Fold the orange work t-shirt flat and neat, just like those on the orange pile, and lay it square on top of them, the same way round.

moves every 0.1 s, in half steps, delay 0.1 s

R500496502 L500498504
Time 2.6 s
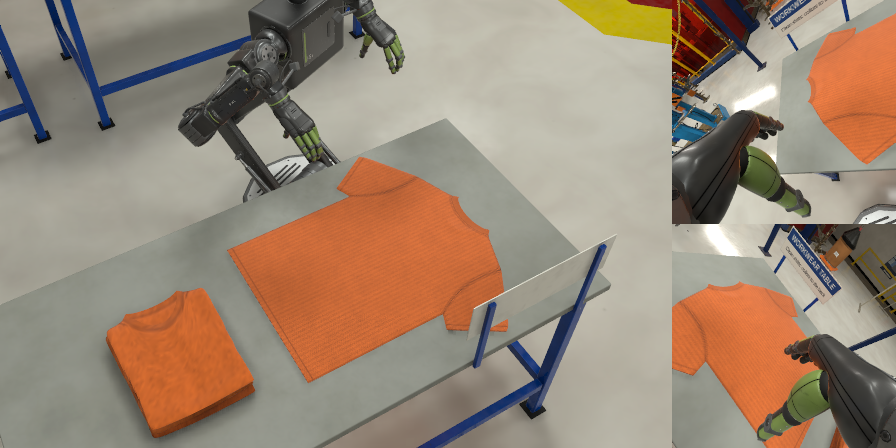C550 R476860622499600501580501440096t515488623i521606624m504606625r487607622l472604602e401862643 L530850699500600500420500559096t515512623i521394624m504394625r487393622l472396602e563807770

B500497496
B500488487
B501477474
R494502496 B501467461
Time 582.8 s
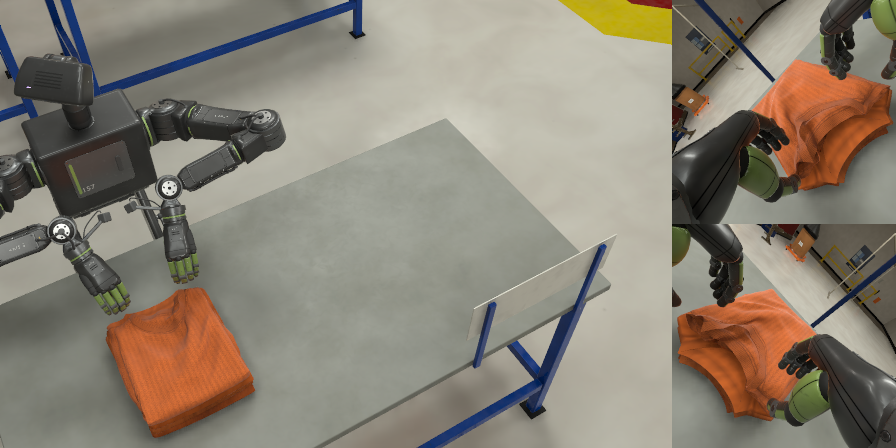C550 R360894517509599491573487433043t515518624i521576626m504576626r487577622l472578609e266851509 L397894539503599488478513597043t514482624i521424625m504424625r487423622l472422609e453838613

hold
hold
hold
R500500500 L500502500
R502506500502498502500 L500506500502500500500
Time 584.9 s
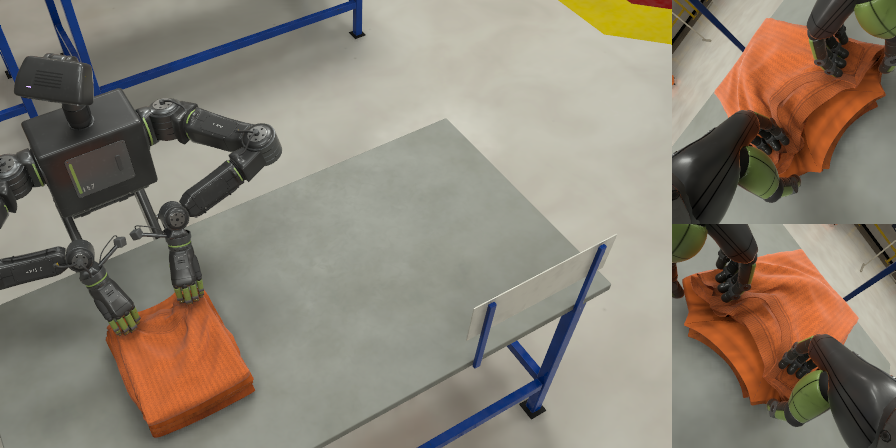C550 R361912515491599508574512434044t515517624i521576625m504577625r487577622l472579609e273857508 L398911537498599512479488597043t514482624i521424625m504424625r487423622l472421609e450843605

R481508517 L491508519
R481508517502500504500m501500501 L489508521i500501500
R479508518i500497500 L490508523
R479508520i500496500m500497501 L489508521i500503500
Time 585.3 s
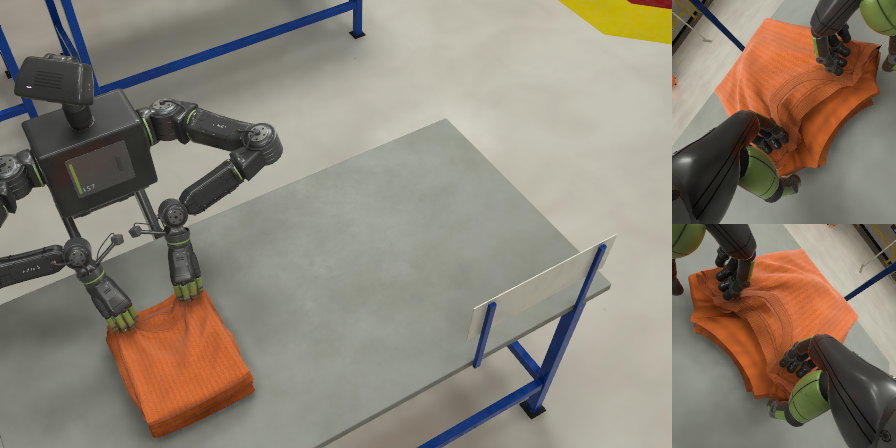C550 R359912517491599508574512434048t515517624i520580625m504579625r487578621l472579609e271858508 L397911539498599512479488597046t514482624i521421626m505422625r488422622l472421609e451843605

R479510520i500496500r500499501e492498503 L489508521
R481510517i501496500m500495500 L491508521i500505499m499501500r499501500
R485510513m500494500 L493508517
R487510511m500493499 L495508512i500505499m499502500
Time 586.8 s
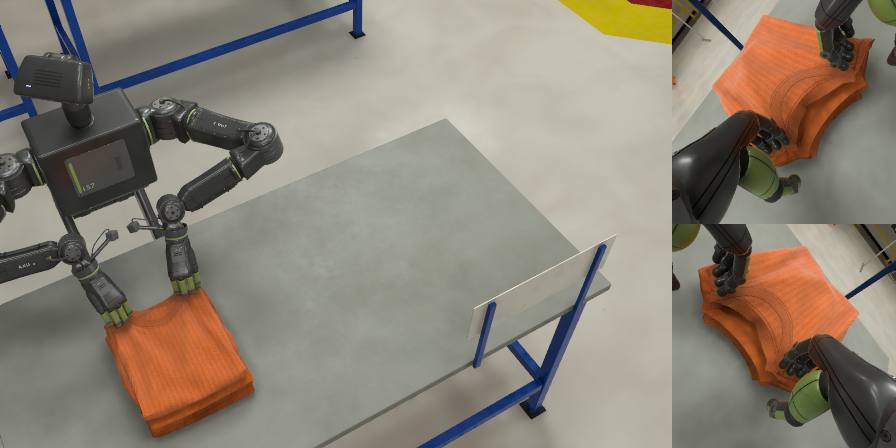C550 R355912521490599508574512434044t515517624i521577625m504575625r487578622l472579609e268857509 L395912543498599512479488597043t514483624i521425625m504424625r487423622l472421609e451843606

R496496504502502502500i500496501m501502501r500499500 L498492504504498502500r501500500
R496486502502504502500 L500484504
R498476502502506502500i500498500 L500476502502496500500
R500466500502506502500 L502468500500496500500
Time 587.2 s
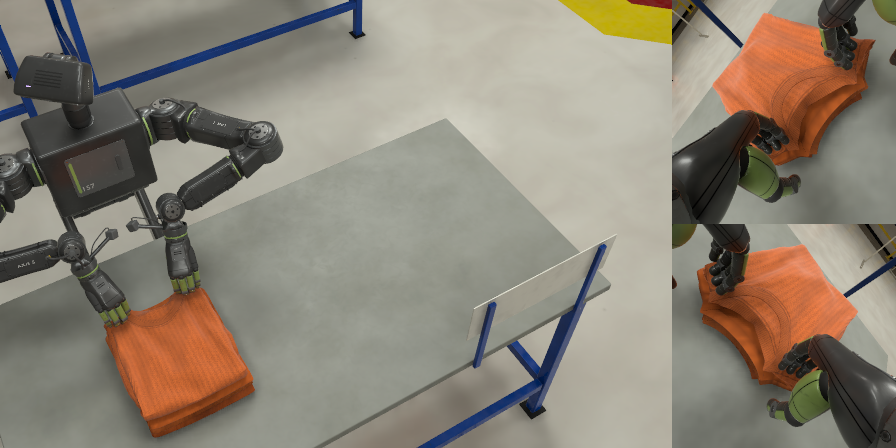C550 R355910521490599509573514433043t515517624i521574626m504577626r487577622l472579609e268856509 L395909543497599514478485596044t514483624i521423625m504424625r488423622l472421609e451842606

R500456496502506502500i500502500 L504460498500494500500i500501500
R500452494502508502500i500503500 L506454498502494500500
R501448492500508502500 L508448495502494500500
R501444488500508502500 L510446495502492500500
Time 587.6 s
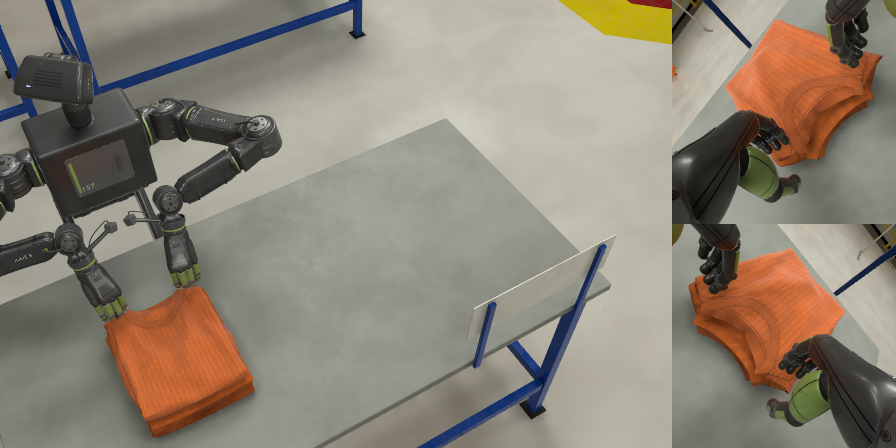C550 R355899519489599511568516428044t515517624i521576625m505577626r487577622l472579609e270851508 L396899542496599515473485595044t514483624i521424625m504424625r488423622l472421609e450836607

R503442486502508502500m499500499e502466500 L514444493502492502500
R503444484502508500500 L515446491502494502500e495470510
R503446480500510502500 L517446491502492500500
R502446478500510502500 L519448489502492500500
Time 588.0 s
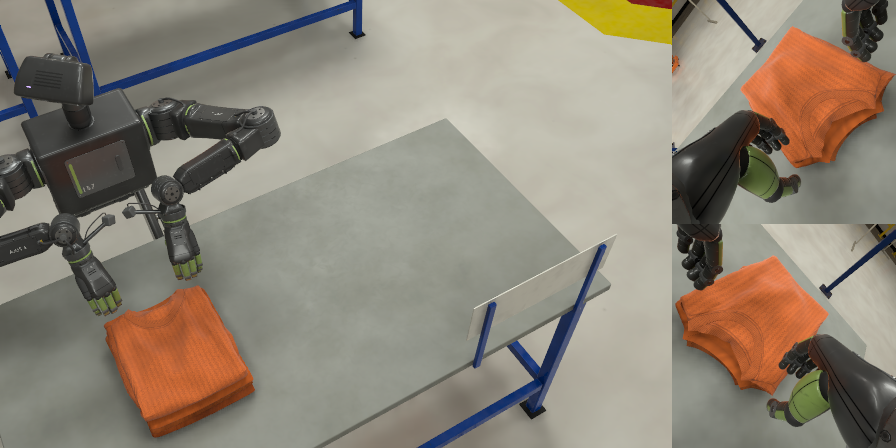C550 R355889516489599513564517425044t515517624i521576625m504577625r487577622l472579609e270845509 L399889541494599516468483593044t514483624i521424625m504424625r488423622l472421609e450832609

R504448476502508500500 L521448484502492500500
R504450472502508502500 L523450482502494500500
R506452468502508502500 L525452480502494500500
R506456466500510502500t500501500i500499500 L527458480502492500500r499501500
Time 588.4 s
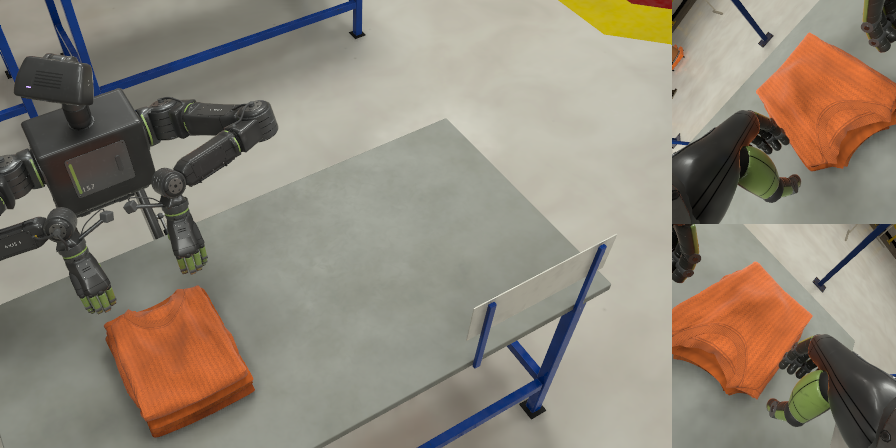C550 R357877509489598516557519420044t515517624i521576625m504577625r487577622l472579609e273839509 L404877536493598518463481591044t514483624i521424625m504424625r488423622l472421609e448826609

R505460464500510500500m500499500 L526460476500492502500
R505464464500508500500 L528464476500494500500
R506470468500506502500 L527472478502494500500
R504476470500506502500i500501500 L523478480502494500500
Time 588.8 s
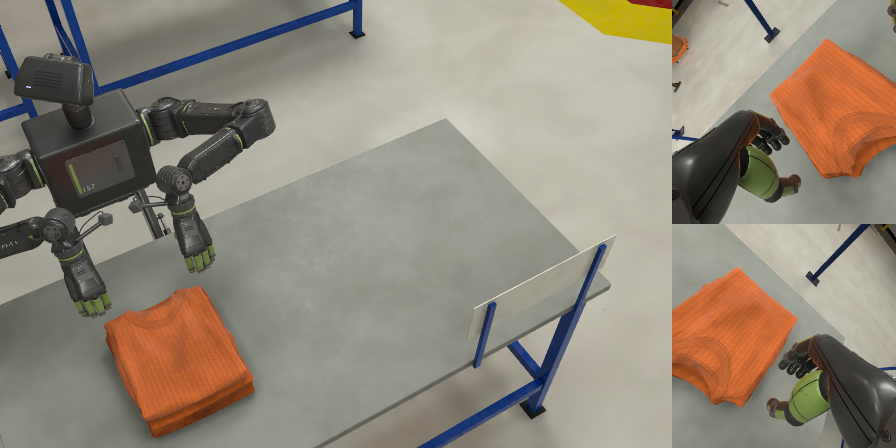C550 R358869500489598517552520417043t515518624i521575625m504576625r487577622l472579609e276836509 L411869531491598518458480588044t514483624i521424625m504424625r487424622l472421609e447824608

R504484476500504500500 L519484485500496500500
R503486482500504500500e506490502 L515486487
R501490488 L510490493500498500500
R502494494 L506494498
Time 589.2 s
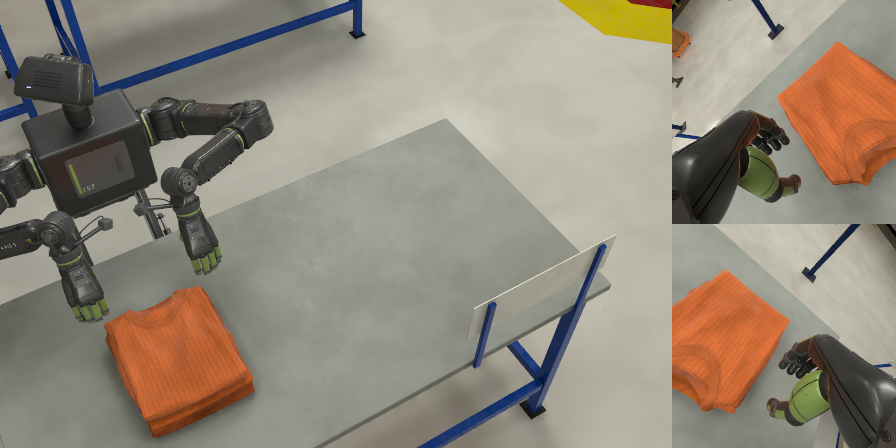C550 R359866496489598518549521416043t515518624i521576625m504576625r487577622l472579609e278835509 L414867528490598519456479587044t514483624i521424625m504424625r487424622l472421609e446824607

R500498498 L502496498
R500498500 L500498500
hold
hold
